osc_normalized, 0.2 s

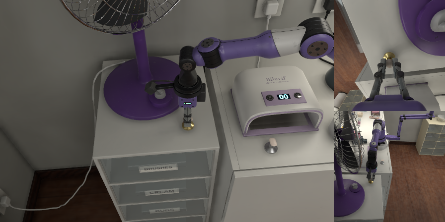R 448 -69 43, 0 0 -100, -11 -99 0, 15. Camera 502 435 687, 0 -64 -77, -100 6 -5

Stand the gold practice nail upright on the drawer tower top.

[0.000, 0.000, -0.003, 0.000, 0.000, 0.000, 0.73]
